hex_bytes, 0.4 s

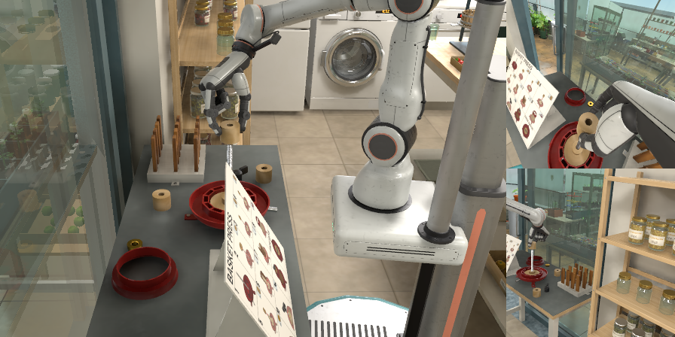R -47 583 1254, 16 94 -31, -89 0 -46, 27, tips 21 34 176, 22 100 178, 9 64 89, -14 61 80, -31 60 72. Base. Camera 870, 1 49 87, 100 -2 0

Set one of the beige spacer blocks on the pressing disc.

782805946800800800EB1800800800800800800800800800800800800800800800800800800
